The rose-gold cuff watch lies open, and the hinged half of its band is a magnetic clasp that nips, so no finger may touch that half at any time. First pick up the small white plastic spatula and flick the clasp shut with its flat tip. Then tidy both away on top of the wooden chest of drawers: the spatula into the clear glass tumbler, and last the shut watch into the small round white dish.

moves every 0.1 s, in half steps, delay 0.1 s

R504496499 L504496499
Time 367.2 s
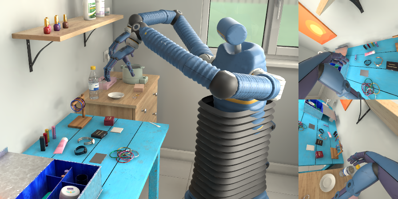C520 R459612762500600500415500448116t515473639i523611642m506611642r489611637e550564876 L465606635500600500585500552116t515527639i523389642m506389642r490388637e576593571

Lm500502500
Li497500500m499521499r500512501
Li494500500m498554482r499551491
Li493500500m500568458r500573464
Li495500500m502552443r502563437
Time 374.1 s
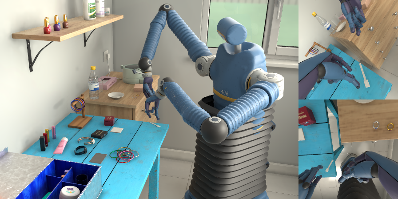C520 R507670732540542419481591538008t516524644i515560643m506536580r491532571e532552857 L508686698503600498586496448023t516486644i515433642m506464580r491469571e571645571

L505506503
Rm500499501 L505506503
L505508503
L503506504
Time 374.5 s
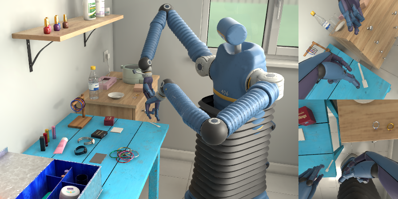C520 R507670732540542419481591538008t516525644i515560643m506535581r491532571e532552857 L509688698503600498586496448023t516486644i515433642m506464580r491469571e571646572

Rm500500501 L503506504
Rt499498498 L504506501
L504508501
Rm500499501 L505506503
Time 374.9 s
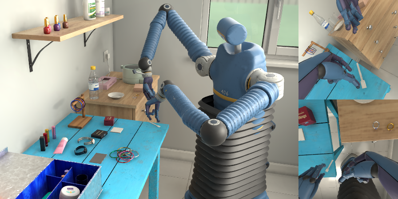C520 R507670732540542419481591538007t516525644i515560643m506535581r491532571e532552857 L509690699503600498586496448023t516486644i515433642m506464580r491469571e571648572

L505506503502502500500
L505506503
L504508501
L505506503
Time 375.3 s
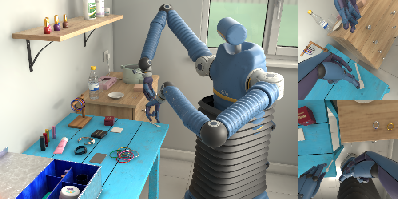C520 R507670732540542419481591538005t517528644i515560643m506535581r491532571e532552857 L510692700503600499585496448023t516486644i515433642m506464580r491469571e571650572

L503506504
L502506502
L502506502e498500502
Rt499495498 L504502499
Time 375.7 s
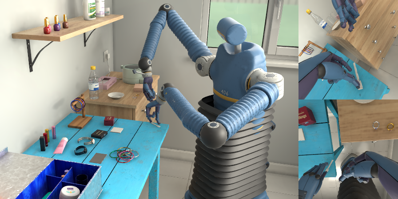C520 R507670732540542419481591538004t517528644i515560643m506535581r491532571e532552857 L510695700503600499585497448023t516486644i515433642m506464580r491469571e571651573

L504500499
L502502500
L502502500
L502502500
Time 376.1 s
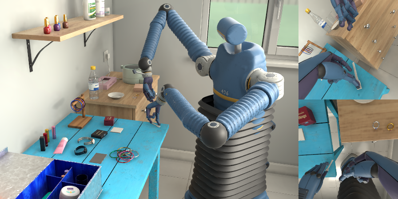C520 R507670732540542419481591538003t517529644i515560643m506535581r491532571e532552857 L510696701503600499585497448023t516486644i515433642m506464580r491469571e571651573

L502502500
L502502500
hold
L502502500
